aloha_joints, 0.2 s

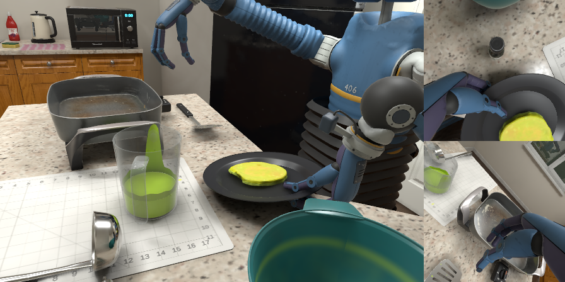R joints 119 18 -92 82 -93 85 -117, 800 58 225, -19 0 -98, 98 2 -19, 40, tips 15 14 144, 23 69 142, 6 69 142, -11 70 138. L joints 71 76 -54 110 94 -84 139, 681 438 43, 33 -76 -56, 9 -57 82, 3, tips 15 -36 145, 23 -56 143, 5 -54 143, -10 -54 138. Torso joints 266. Camera 1023 836 371, -35 -84 -42, -93 36 4
[1.241, 1.330, -0.939, 1.917, 1.645, -1.466, 2.433, 0.03, 0.015, -0.036, 0.145, 0.023, -0.056, 0.143, 0.005, -0.054, 0.143, -0.010, -0.054, 0.138, 2.076, 0.319, -1.612, 1.428, -1.619, 1.490, -2.044, 0.34, 0.015, 0.014, 0.144, 0.023, 0.069, 0.142, 0.006, 0.069, 0.142, -0.011, 0.070, 0.138, 0.266]

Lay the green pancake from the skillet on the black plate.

[1.238, 1.335, -0.937, 1.919, 1.654, -1.455, 2.431, 0.00, 0.015, -0.052, 0.142, 0.020, -0.040, 0.136, 0.005, -0.048, 0.141, -0.010, -0.048, 0.135, 2.076, 0.322, -1.612, 1.430, -1.619, 1.490, -2.044, 0.35, 0.015, 0.014, 0.144, 0.023, 0.068, 0.142, 0.006, 0.069, 0.142, -0.011, 0.069, 0.138, 0.266]
